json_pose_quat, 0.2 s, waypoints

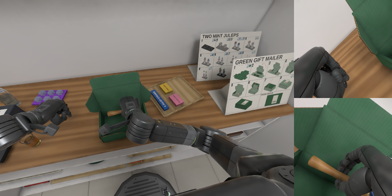R 412 19 919, 36 15 -92, 93 5 37, 13, tips 15 33 124, 23 60 125, 6 61 125, -10 43 56, -22 42 51. L 421 253 940, 25 -7 -96, -93 25 -26, 0, tips 21 -44 80, 18 -48 124, 6 -44 74, -10 -40 66, -22 -39 60. Base. Head -12 48. Camera 85 -14 1384, 63 -14 -77, -21 -98 1
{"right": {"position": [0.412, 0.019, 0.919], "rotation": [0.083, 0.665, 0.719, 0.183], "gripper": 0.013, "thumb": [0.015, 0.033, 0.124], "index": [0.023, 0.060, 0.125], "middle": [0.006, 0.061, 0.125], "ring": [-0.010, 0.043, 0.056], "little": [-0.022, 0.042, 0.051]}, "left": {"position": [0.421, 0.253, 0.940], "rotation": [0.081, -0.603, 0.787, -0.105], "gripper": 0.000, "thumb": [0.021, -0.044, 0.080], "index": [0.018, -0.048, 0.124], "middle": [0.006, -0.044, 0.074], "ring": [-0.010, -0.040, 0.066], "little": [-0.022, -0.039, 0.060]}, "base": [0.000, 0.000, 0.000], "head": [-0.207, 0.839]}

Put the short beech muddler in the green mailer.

{"right": {"position": [0.435, 0.032, 0.913], "rotation": [0.082, 0.665, 0.719, 0.185], "gripper": 0.000, "thumb": [0.016, 0.044, 0.121], "index": [0.023, 0.056, 0.123], "middle": [0.006, 0.055, 0.123], "ring": [-0.011, 0.044, 0.055]}, "left": {"position": [0.421, 0.252, 0.940], "rotation": [0.081, -0.603, 0.787, -0.104], "index": [0.017, -0.048, 0.124], "little": [-0.022, -0.038, 0.061]}}
